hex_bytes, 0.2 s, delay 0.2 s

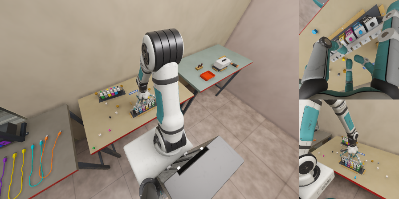R -51 736 502, 0 100 0, -52 0 85, 25, tips 0 -21 133, 108 -35 134, 12 17 133, -12 16 133, -111 -36 131. Base. Camera 861, 0 82 58, 100 0 0

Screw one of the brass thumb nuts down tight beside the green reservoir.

8037FF7D8800800800D8380080080080C7FD7E9800800800800800800800800800800800800
